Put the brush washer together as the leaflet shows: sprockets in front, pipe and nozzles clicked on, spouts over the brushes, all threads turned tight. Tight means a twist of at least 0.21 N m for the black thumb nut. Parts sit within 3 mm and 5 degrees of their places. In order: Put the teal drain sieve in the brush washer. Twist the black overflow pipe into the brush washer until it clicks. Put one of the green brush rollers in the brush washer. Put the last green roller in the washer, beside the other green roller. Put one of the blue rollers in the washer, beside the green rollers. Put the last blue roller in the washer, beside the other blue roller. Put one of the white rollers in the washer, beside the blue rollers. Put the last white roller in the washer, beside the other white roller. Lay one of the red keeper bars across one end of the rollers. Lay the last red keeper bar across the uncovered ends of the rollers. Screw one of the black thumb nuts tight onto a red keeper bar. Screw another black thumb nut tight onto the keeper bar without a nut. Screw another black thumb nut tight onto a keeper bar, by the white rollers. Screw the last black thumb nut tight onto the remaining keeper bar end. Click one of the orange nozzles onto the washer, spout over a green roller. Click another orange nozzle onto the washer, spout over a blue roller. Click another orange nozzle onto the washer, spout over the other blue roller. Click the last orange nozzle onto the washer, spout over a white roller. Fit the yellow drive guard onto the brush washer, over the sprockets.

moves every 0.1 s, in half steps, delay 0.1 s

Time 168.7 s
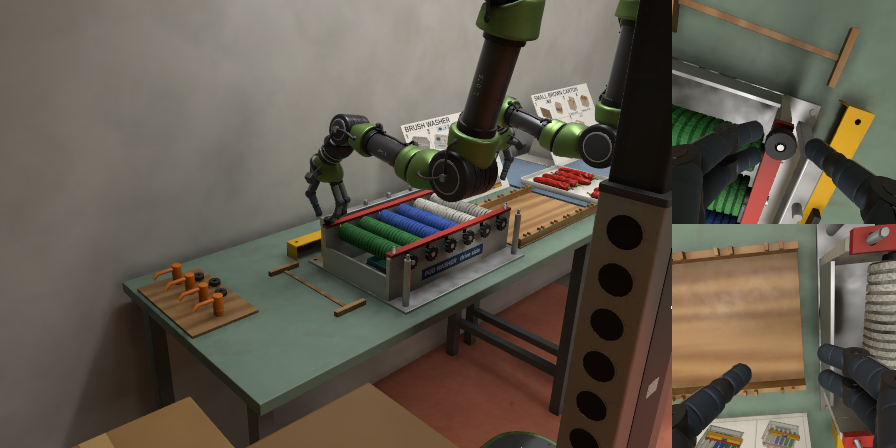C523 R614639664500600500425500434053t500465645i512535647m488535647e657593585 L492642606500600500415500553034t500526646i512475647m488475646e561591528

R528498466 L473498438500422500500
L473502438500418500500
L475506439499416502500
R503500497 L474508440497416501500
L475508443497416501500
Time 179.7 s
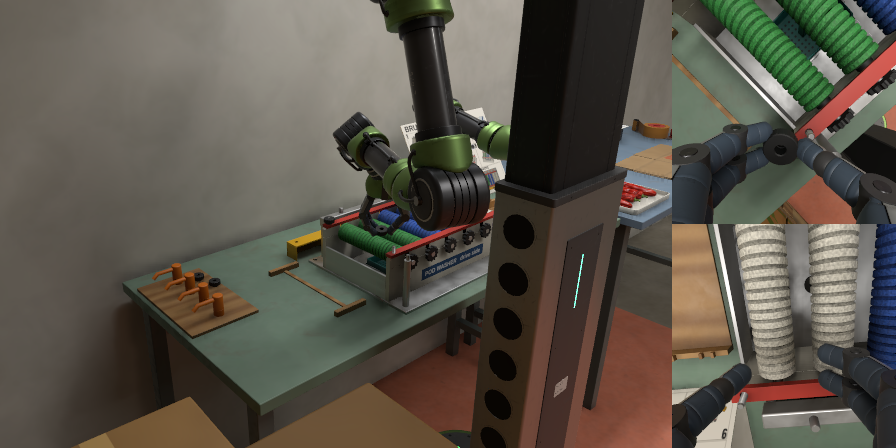C523 R573639660500600500425500434053t500465645i512535647m488535647e614593582 L528635565499599516599503489018t500517645i512482646m488482646e541584477

L537512501467490496500
L522516501478494499500m500511496
L509514500487498499500
hold
hold
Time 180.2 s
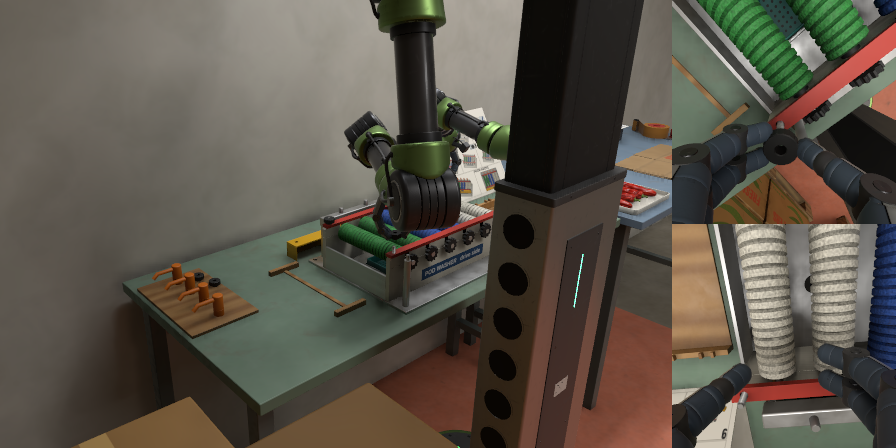C523 R573639661500600500425500434053t500465645i512535647m488535647e614593582 L533637565500600500600500493018t500518645i512482646m488482646e535587483

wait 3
L501502498
L501508498502500501500
L499512497
L499514497503500503500
L498514499
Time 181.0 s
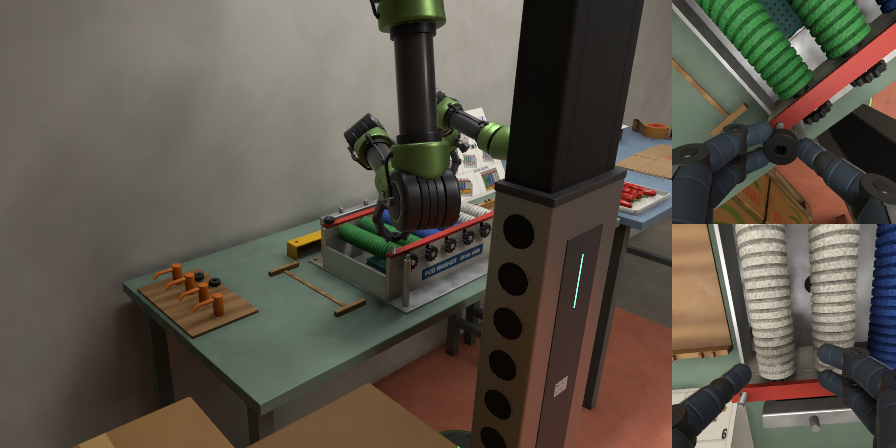C523 R573639660500600500425500434053t500465645i512535647m488535647e614593582 L532639565500600500600500493018t500518645i512482646m488482646e535587482

L500514500503500503500
L501514498
L501514498
L501516498
L501516498
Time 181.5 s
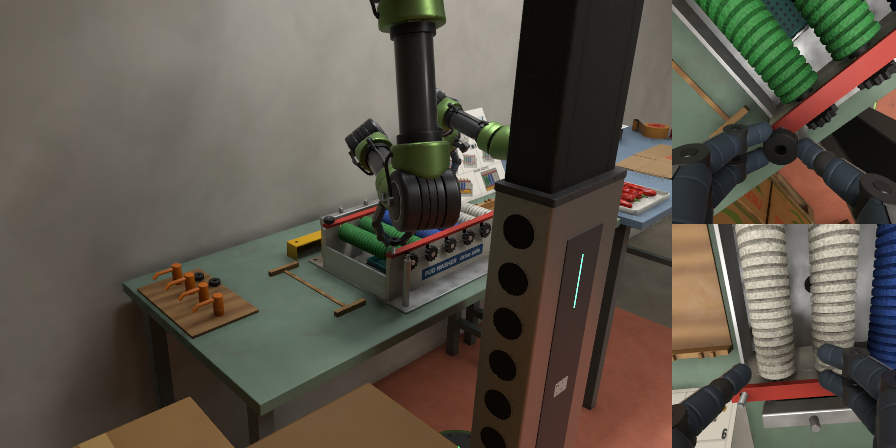C523 R573639660500600500425500434053t500465645i512535647m488535647e614593582 L532642565498600501600502493018t500518645i512482646m488482646e535587482

L501516498
L501514498
L501514498
L501512498
hold
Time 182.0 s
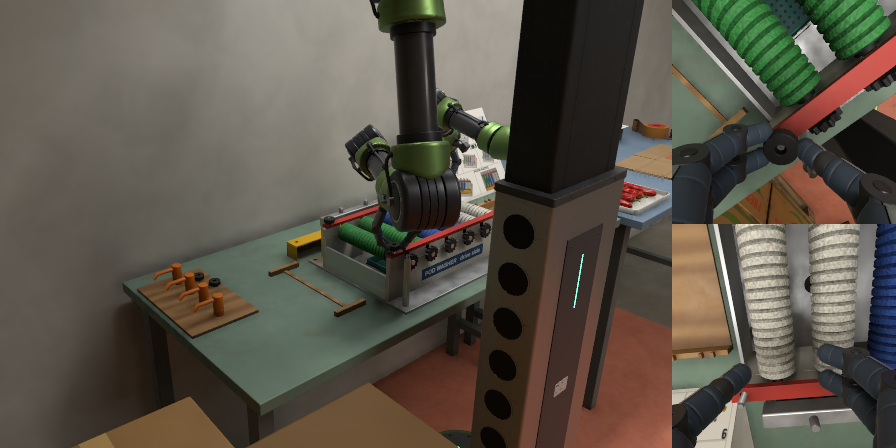C523 R573639660500600500425500434053t500465645i512535647m488535647e614593582 L532645565498600501600502493018t500518645i512482646m488482646e535587481

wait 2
L501502498t500493498i500506498m500507498
L501500498499498497500t500498500i500502500m500502500
Lt500501500i500499500m500499500
Lt500502500i500498500m500498500
L496500498498500504500t500503500i500497500m500497500
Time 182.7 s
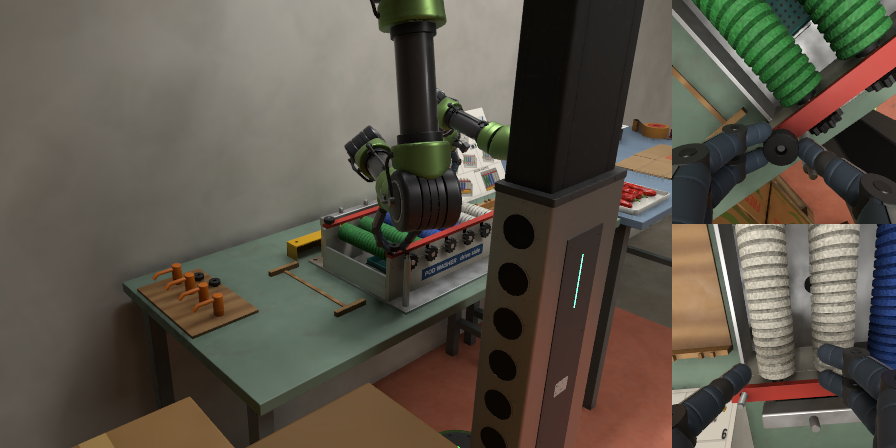C523 R573639660500600500425500434053t500465645i512535647m488535647e614593582 L532645565499600501600501493021t500519645i512481646m488481646e535587482

L492498494500500511500t500504500i500496500m500496500
L479496478i500497500m500497500
L469498462m500499500
L453500462t500500499
L445500480
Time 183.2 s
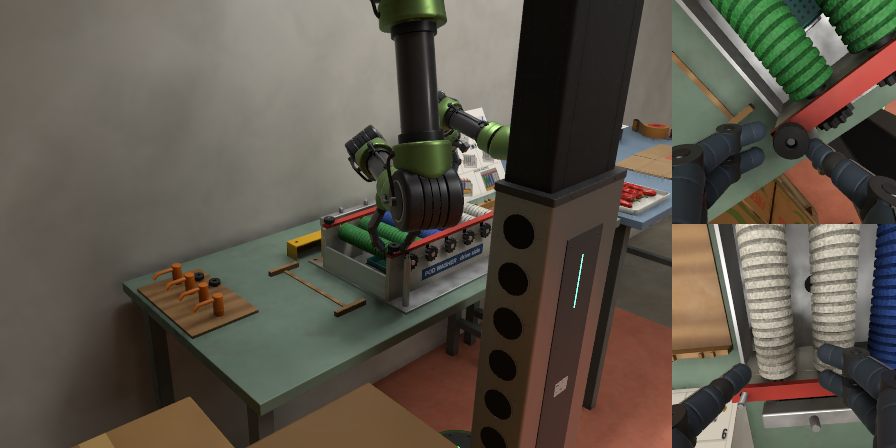C523 R573639661500600500425500434053t500465645i512535647m488535647e614593582 L529645561495600501600505493032t500526646i512477646m488477646e538585479

L448500514t500496499
L459500543499500502500t500497499
L486500557
L513498560t500499500
L540500542t500502501
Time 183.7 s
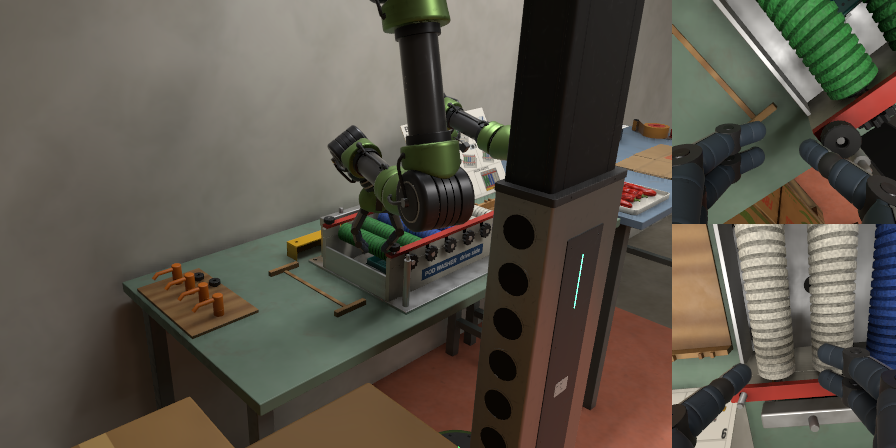C523 R573639660500600501425500434053t500465645i512535647m488535647e614593582 L520645565494600501600506493024t500519643i512477646m488478646e538588487

L555500518t500505502
L555502485t500507502
L545502458t500510503
L519504436t500511503
L495504421t500510503
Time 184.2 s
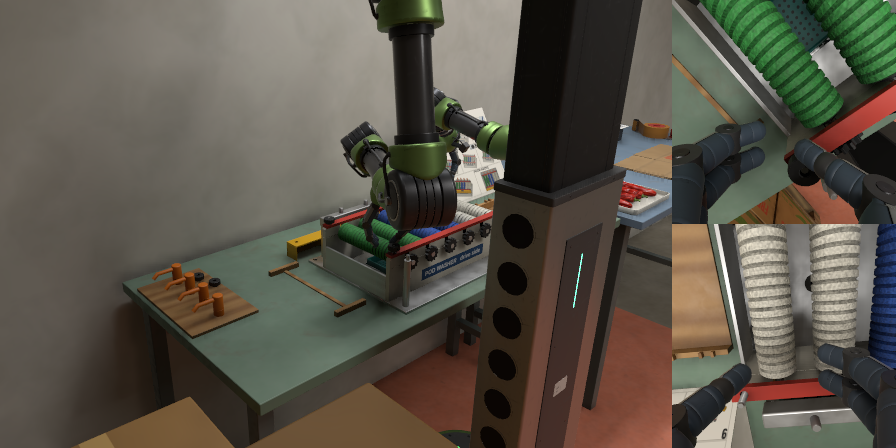C523 R573639661500600500425500434053t500465645i512535647m488535647e615593582 L529644569494600502600506494029t500523645i512477646m488478646e535587483

L466504439t500501500
L449502473t500497500
L448500514t500495499
L460500546m500499500
L488500558i500499500
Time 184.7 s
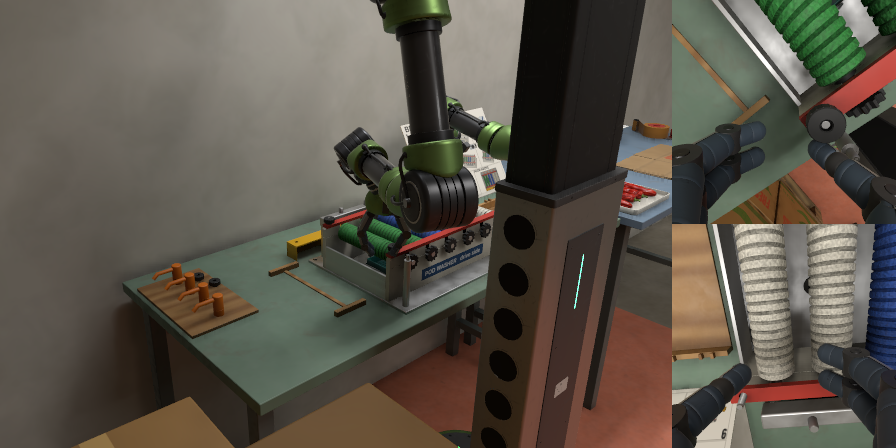C523 R573639660500600501425500434053t500465645i512535647m488535647e614593582 L522645561494600501600506493032t500527646i512477646m488478646e540587483

L515498561
L543500541
L558502517t500507502
L557502486t500508502
L545502458t500511502
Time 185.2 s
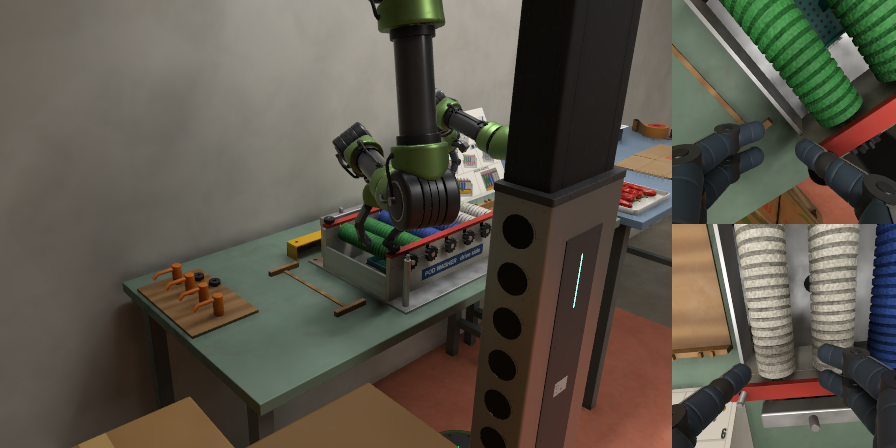C523 R573639661500600500425500434053t500465645i512535647m488535647e614593582 L525645570494600501600506493024t500517644i512476646m488477646e535588487

L519504436t500511502
L494504425t500507501
L466502443
L450500474t500497500
L450500515t500495500
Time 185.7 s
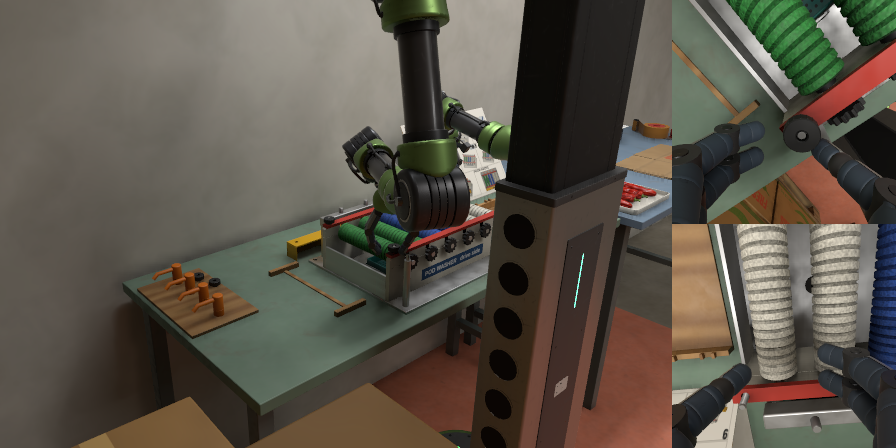C523 R574639660500600500425500434053t500465645i512535647m488535647e614593582 L526645560494600501600506494037t500530646i512476646m488477646e540585480

L461500544
L488500558t500496499
L514500563
L542500543
L557502519t500506501
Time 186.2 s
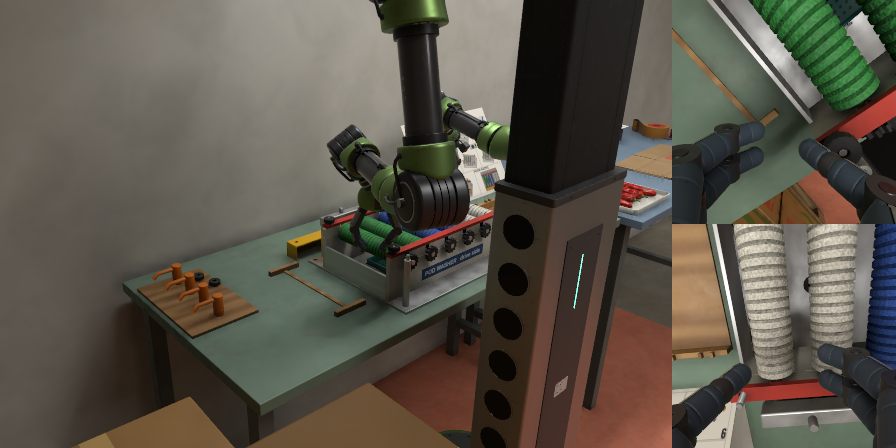C523 R573639660500600500425500434053t500465645i512535647m488535647e614593582 L521645568494600501600506493025t500519644i512476646m488477646e537589488

L557502486t500508502
L550502461t500511503
L539504456499500493500t500511503
L530506461497500488500t500508502
L519504482499500487500
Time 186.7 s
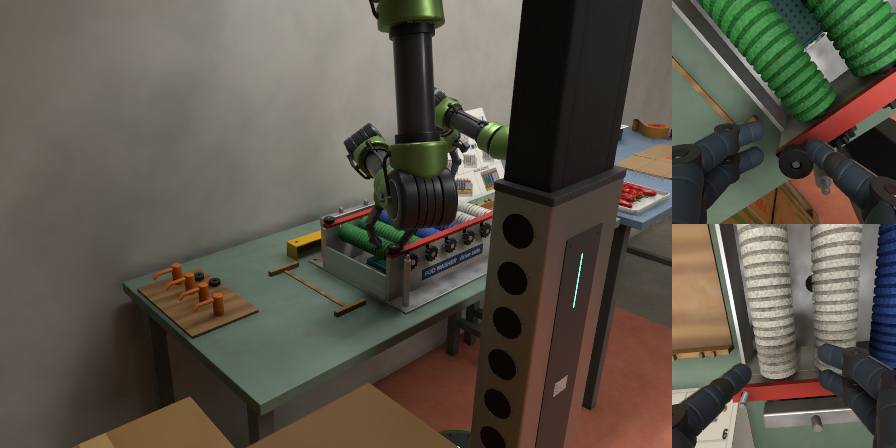C523 R574639661500600500425500434053t500465645i512535647m488535647e615593582 L531646566495600500600505494035t500528646i512476646m488477646e535587482

Lt500498500
Lt500496499
hold
Lt500497499
hold
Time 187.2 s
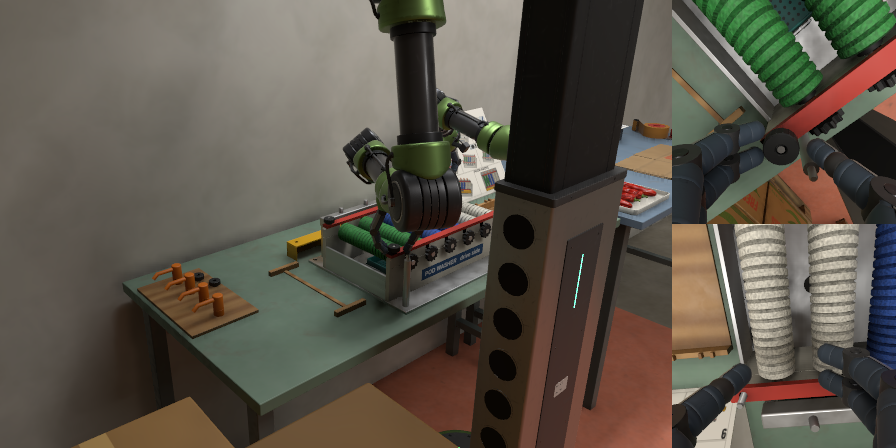C523 R573639661500600500425500434053t500465645i512535647m488535647e614593582 L532646565500600500600500494033t500526646i512476646m488477646e535587482

L499498497500500504500t500499500
L495496496501502512500m500499500
L486496487502502514500
L475496467
L462498461
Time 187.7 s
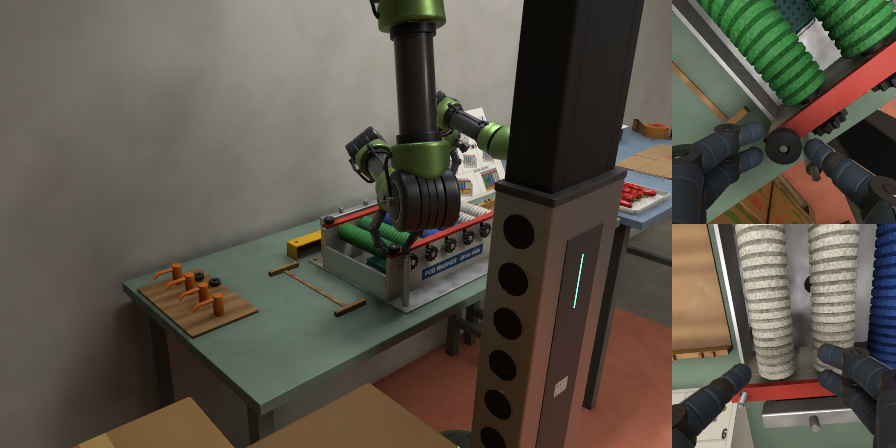C523 R573639660500600500425500434053t500465645i512535647m488535647e614593582 L531646564495600501600505493032t500525645i512476646m488476646e535586480

L450498469
L446500498
L452500529
L473500551t500498500
L498498563
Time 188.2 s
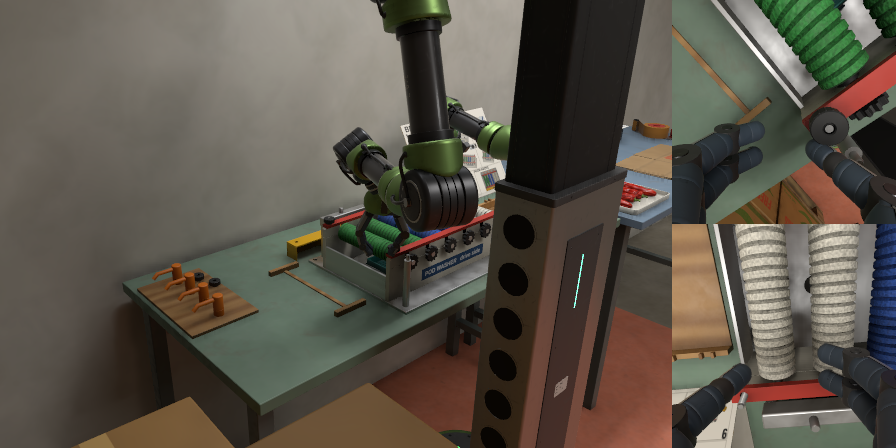C523 R573639660500600501425500434053t500465645i512535647m488535647e614593582 L522646561494600500600506493032t500525645i512476646m488476646e540587484

L527498558
L551502533t500505501
L558502502t500508501
L554502471t500510502
L535502446t500512502
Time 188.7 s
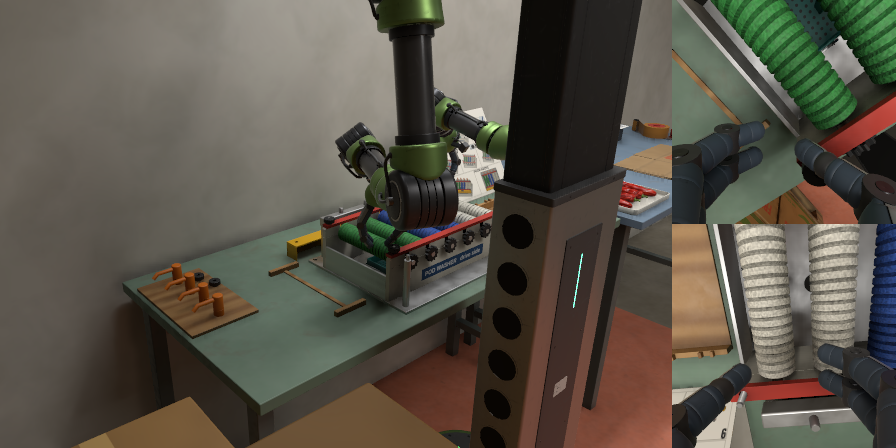C523 R573639661500600500425500434053t500465645i512535647m488535647e614593582 L526645570493600501600507493025t500519644i512476646m488476646e534588486

L508502427t500511502
L477502433t500504501
L454500460t500500501
L449500497t500497500
L455500533t500495499
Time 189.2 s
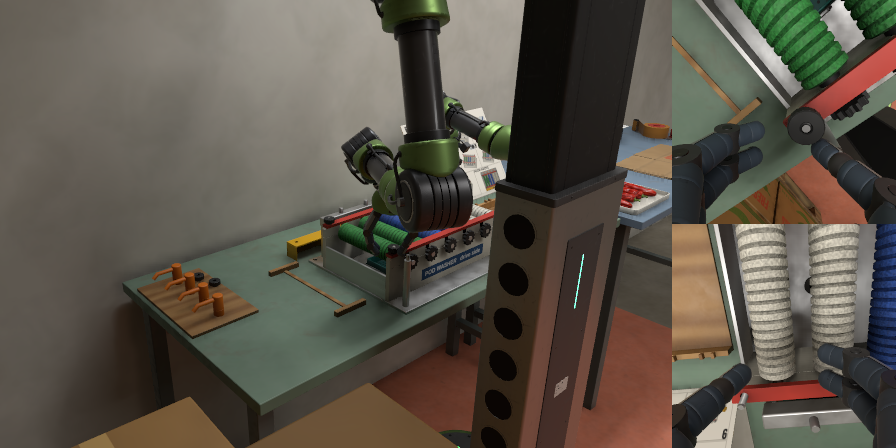C523 R573639660500600501425500434053t500465645i512535647m488535647e614593582 L525645559494600501600506493037t500530646i512476646m488476646e540585480

L475500552
L501498562t500497499
L528498556
L552500532
L558502502t500507502
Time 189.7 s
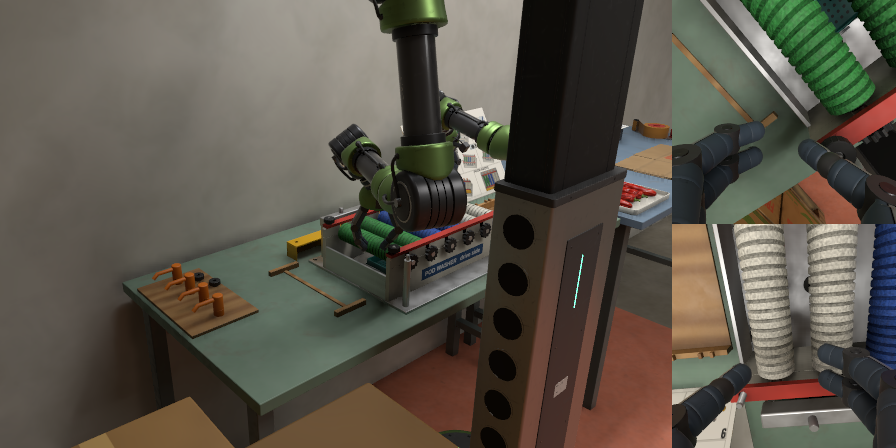C523 R573639660500600500425500434053t500465645i512535647m488535647e614593582 L522645569494600501600507493026t500519643i512476646m488476646e536589488

L553502473t500509503
L544504456500500496500t500511503
L536508457496500489500t500511503
L525510469497500488500t500506501
Lt500500501
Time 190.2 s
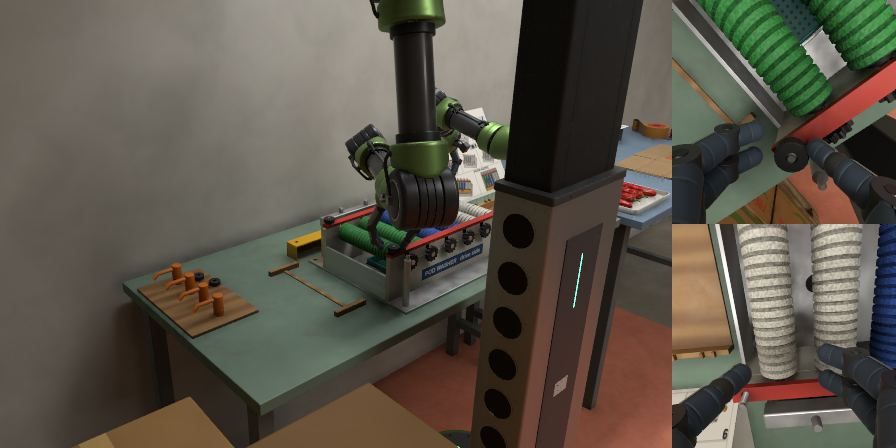C523 R574639661500600500425500434053t500465645i512535647m488535647e615593582 L531646565496600501600504493035t500529646i512476646m488476646e535587482

L505502498501500494500t500497499
Lt500495499
hold
hold
L502500501500464500500
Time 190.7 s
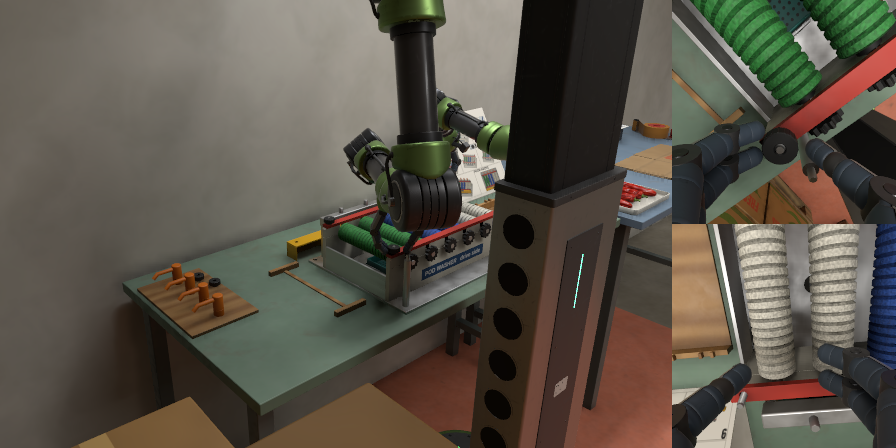C523 R573639661500600500425500434053t500465645i512535647m488535647e614593582 L532646565500600501600500493032t500525646i512476646m488476646e535587482

L499500502498428499500
L499500502498400499500
L499500502500390500500
L499500502502386501500
L497498507504384502500
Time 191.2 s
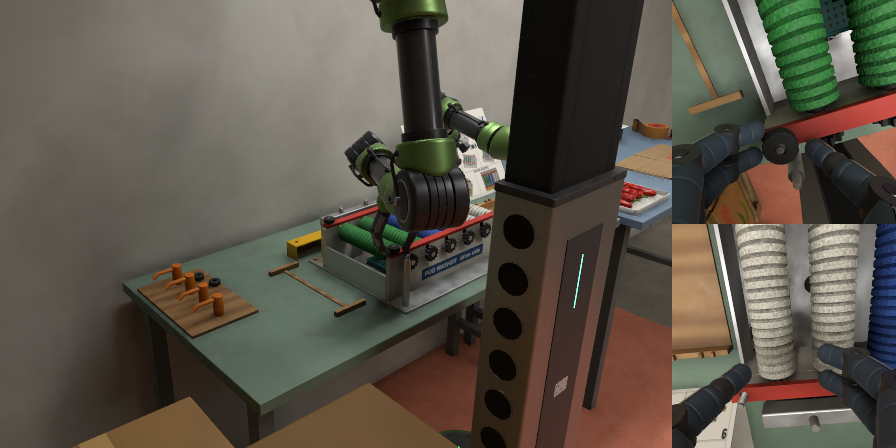C523 R573639660500600500425500434053t500465645i512535647m488535647e614593582 L533646564500600498590501544033t500526646i512476646m488476646e537583473

L490498513503382503500
L484498521505386504500t500495500i500504500m500504500
L479498528507416505500t500489500
Li500505500m500505500
Lt500496500i500505500m500505500
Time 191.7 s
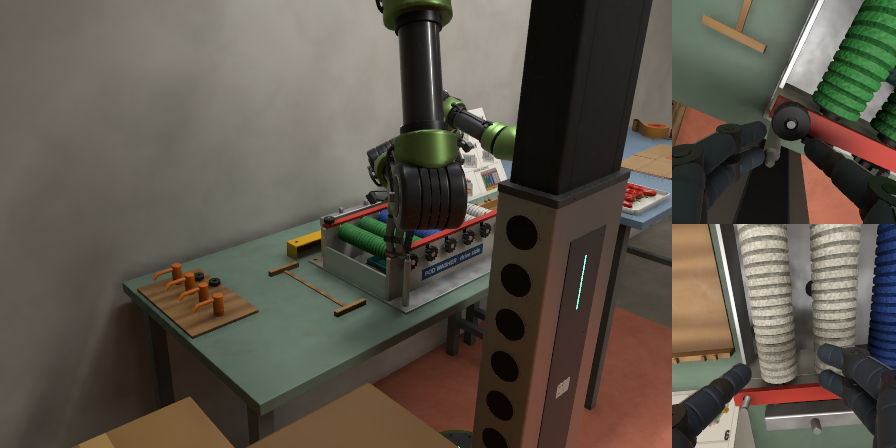C523 R575639660499600501425500434053t500465645i512535647m488535647e614593583 L534646564500600499541501591024t500520646i512478647m488479646e531579465

Lt500499500i500501500m500505500
L499502497501498503500t500496499i500504499m500505499
L504502495501502503500t500487495i500510496m500514495
L503502497501506503500t500478490i500516494m500520492
L501502498499512502500t500480491i500514495
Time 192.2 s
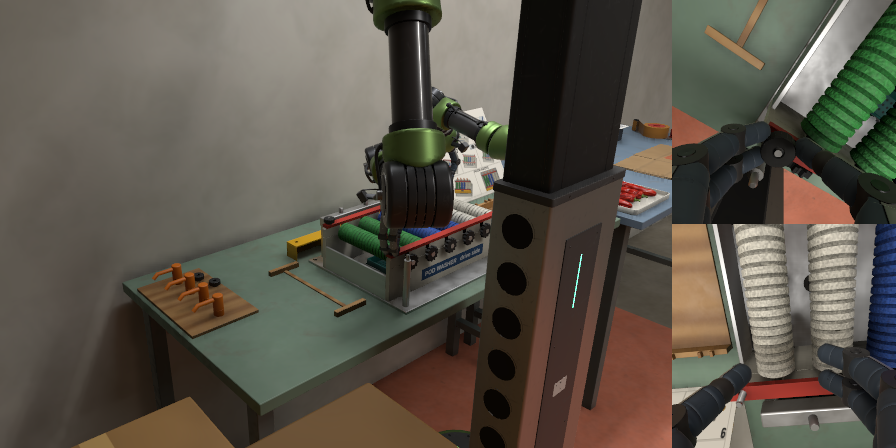C523 R573639660500600500425500434053t500465645i512535647m488535647e614593582 L531646566500600500535500594019t500516645i512482646m488479647e531578464

L502500496498530499500t500480491
L503500497498544499500t500480491i500514495m500519493
L504500495500540500500
hold
Lt500482492i500511496m500517494
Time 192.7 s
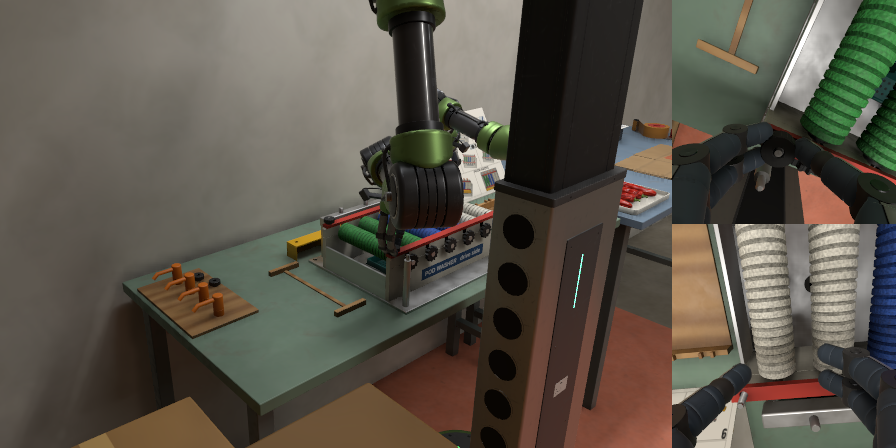C523 R573639661500600500425500434053t500465645i512535647m488535647e614593582 L532646566500600500553500585017t500516645i512482646m488480647e534579466

Lt500481491i500513495m500518493
Lt500480491m500519493
Li500514495
L502500496500520500500
L504500495500554500500
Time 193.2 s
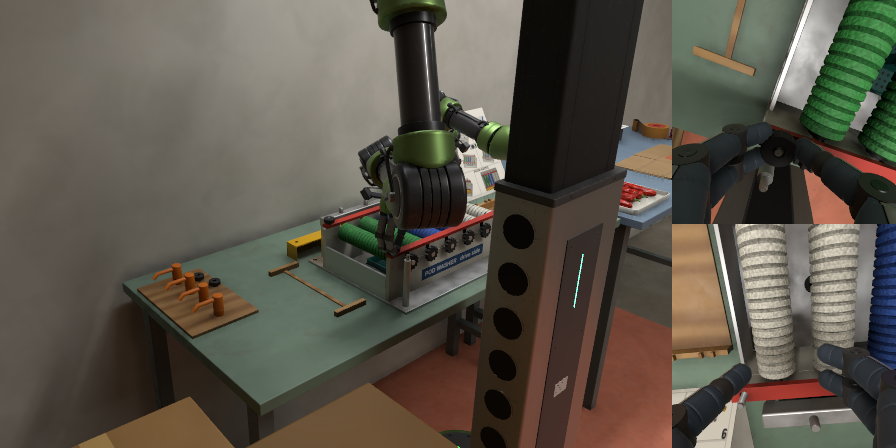C523 R573639661500600500425500434053t500465645i512535647m488535647e614593582 L532646566500600500557500582017t500516645i512482646m488480646e535580467

L504500495500586500500
L504500495500608500500
L501500498500618500500
L502500496498620499500m500516493
L502500496498600499500
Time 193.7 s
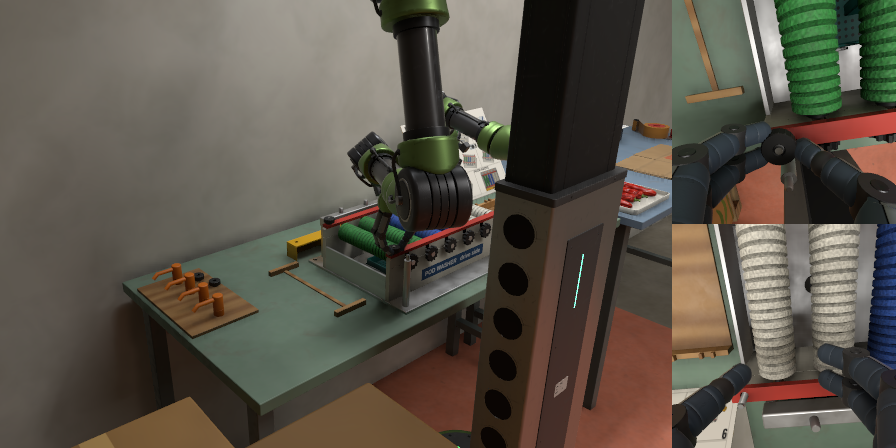C523 R573639660500600500425500434053t500465645i512535647m488535647e614593582 L532646565499600500596501528017t500516645i512481646m488481646e537585477

L501500498498564499500
hold
L500500500500512500500
hold
hold
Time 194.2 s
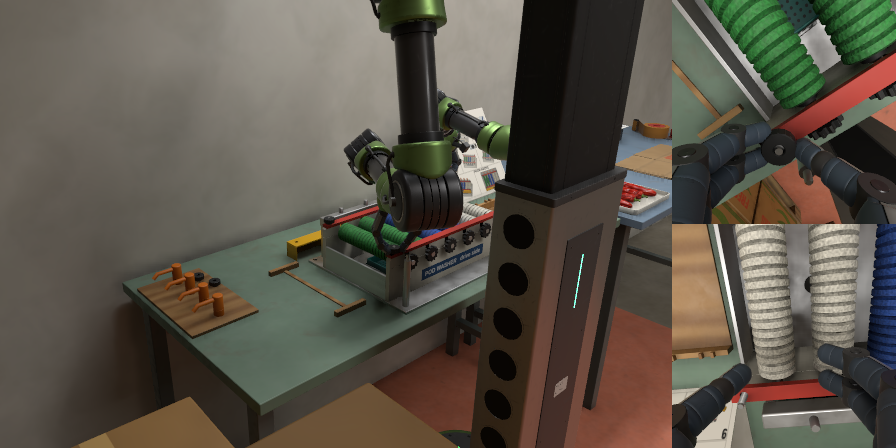C523 R573639660500600500425500434053t500465645i512535647m488535647e614593582 L532646565500600500600500501017t500516645i512481646m488481646e536587481

hold
L501500498500496500500t500485494i500512496m500513496
L501500498500492500500t500495498i500504499m500504499
L501500498500492500500t500501500i500499500m500499500
L501500498500492500500t500502500i500498500m500498500
L501500498500494500500t500503500i500497500m500497500
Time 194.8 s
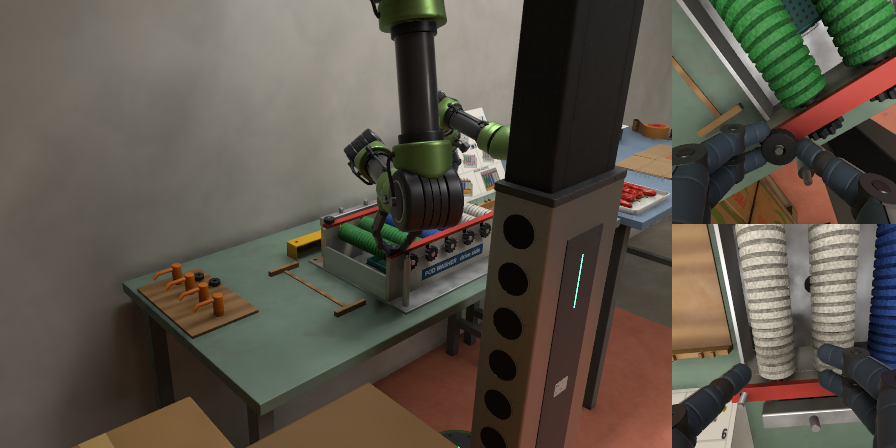C523 R573639660500600500425500434053t500465645i512535647m488535647e614593582 L532646565500600500600500504021t500518645i512480646m488479646e536586481

L501500498500494500500t500504500i500496500m500496500
Li500496500
Lt500504500i500499500m500499500
Lt500504500
hold
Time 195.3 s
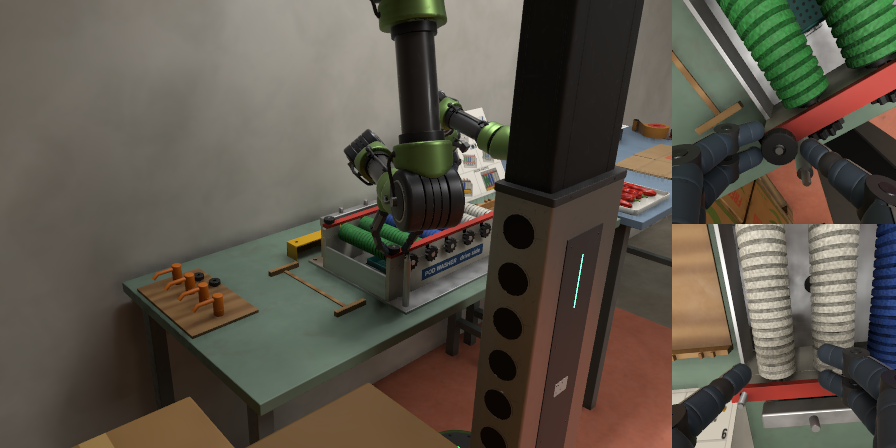C523 R573639660500600500425500434053t500465645i512535647m488535647e614593582 L532646565500600500600500507030t500523645i512476646m488476646e536586480

hold
hold
L499500502500464500500
L498500504501430498500
L497498501501402498500i500499500
L497498501502392501500
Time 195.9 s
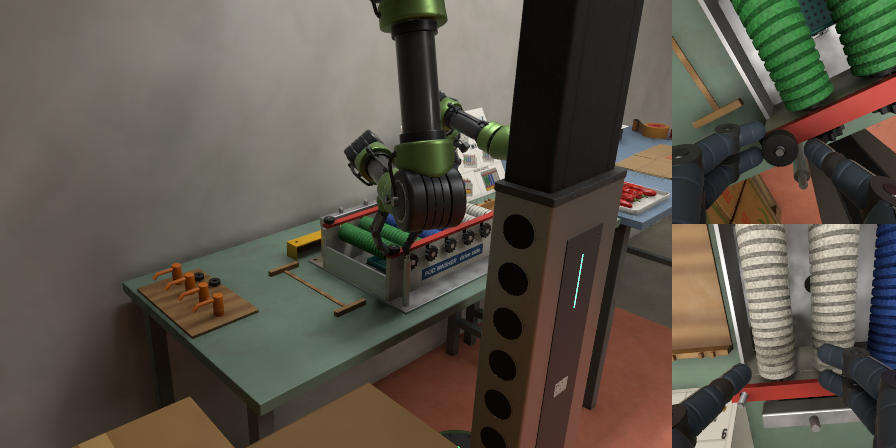C523 R573639661500600500425500434053t500465645i512535647m488535647e614593582 L532647565500600499596500528032t500526645i512477646m488476646e538584476

L495498507504388502500t500499500
L492498514503386503500t500499500i500501500
L485498520503386503500t500495499i500503499m500503499
L478498525505390504500t500491498i500507499m500506499
L471498531507416505500t500482494i500512496m500512496
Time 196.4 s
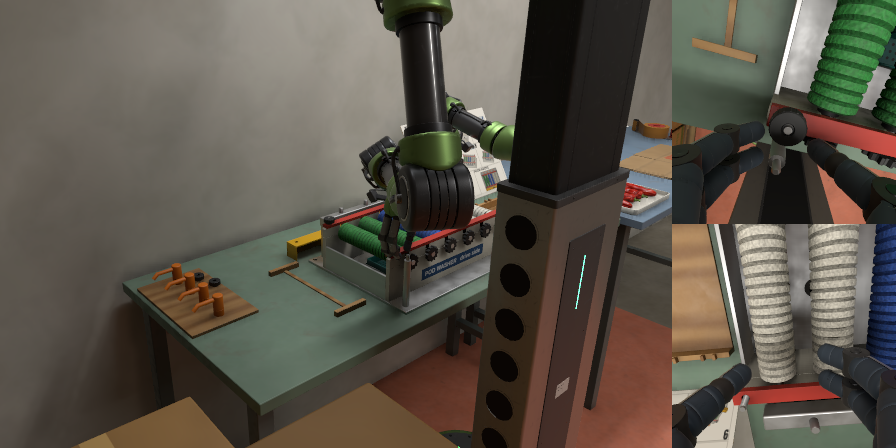C523 R575638659499600501425500434053t500465645i512535647m488535647e614593582 L536646561502600496552502585032t500527645i512477646m488478646e532578464

L467500531508448506500t500475489i500520493m500519493
Lt500475488i500523491m500520492
Li500525491m500519493
L495498502502500505500i500523491
L495498502503502503500
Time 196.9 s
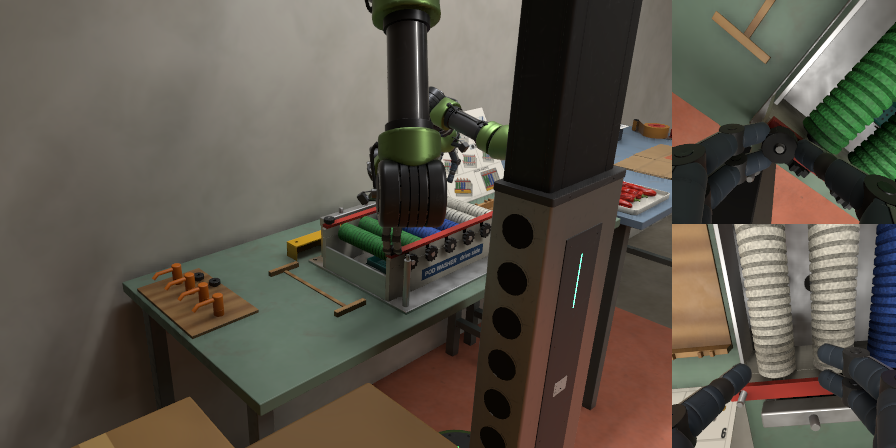C523 R573639661500600500425500434053t500465645i512535647m488535647e614593582 L532646565501600499525500597016t500516642i512481646m488485644e528578463

L494500504501506503500t500477489
L495500502502510501500
L495500502500530500500
L496500500502554501500
L497500501502574501500
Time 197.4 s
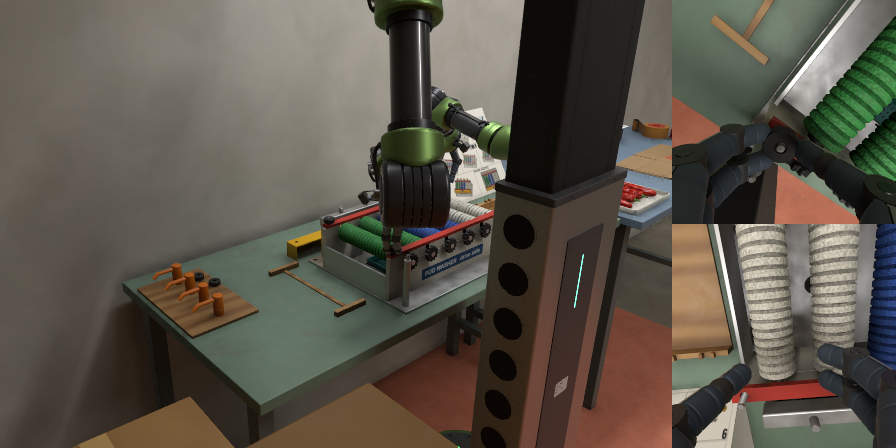C523 R573639660500600500425500434053t500465645i512535647m488535647e614593582 L532646565501600499533500594016t500516642i512481646m488485644e531578464

L497500501502584501500
L497500503502588501500
L497500503503586499500
L498498504503568499500
Lm500516494
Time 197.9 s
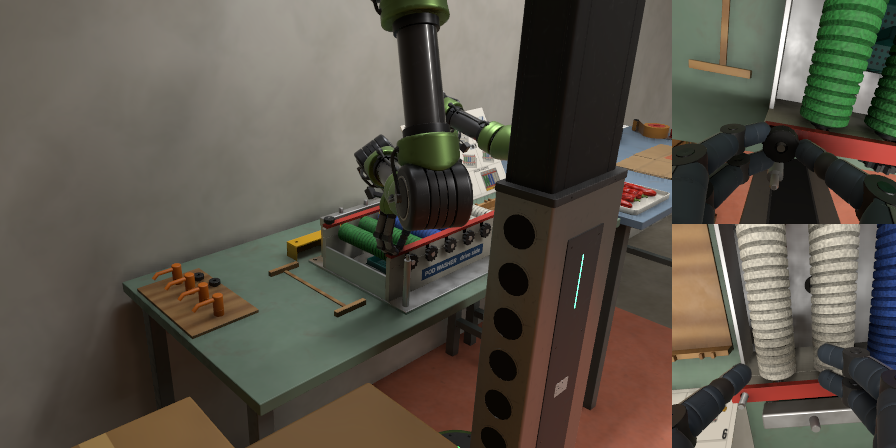C523 R573639660500600500425500434053t500465645i512535647m488535647e614593582 L532646565500600499577500564016t500517642i512481646m488486644e538582471

hold
hold
hold
hold
L498500505502518501500
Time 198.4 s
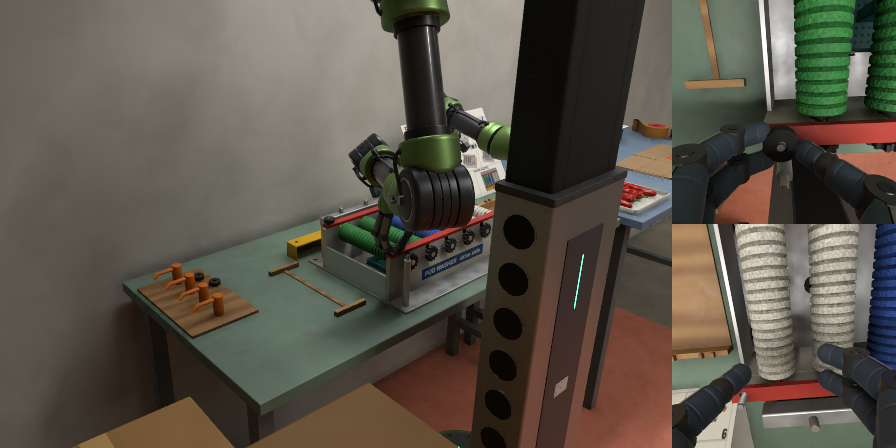C523 R573639660500600500425500434053t500465645i512535647m488535647e614593582 L532646565500600500584500555016t500517642i512481646m488486644e538582472

L498500505502530501500
L498500505502542501500
L498500505502544501500
L498498505503536499500
hold
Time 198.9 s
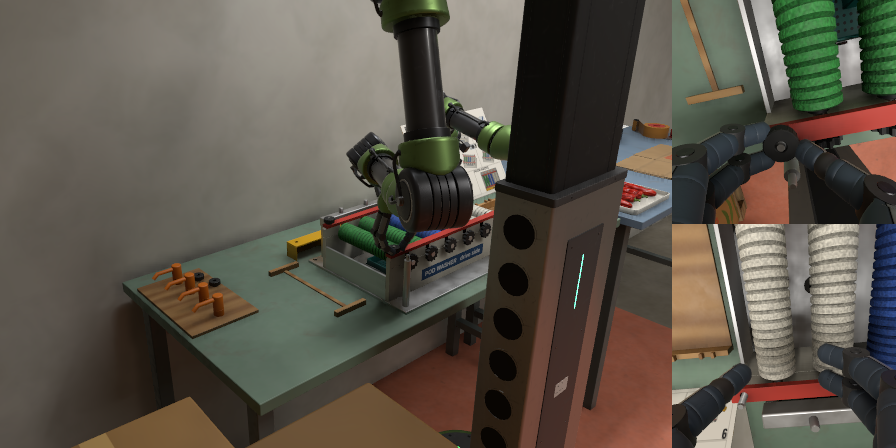C523 R573639660500600501425500434053t500465645i512535647m488535647e614593582 L532646564500600500593500536016t500517642i512481646m488486644e538584475

hold
hold
hold
L501498503500502500500t500482492i500517494m500511496
L500498500500500500500t500494498i500506499m500504499
Lt500501500i500499500m500499500
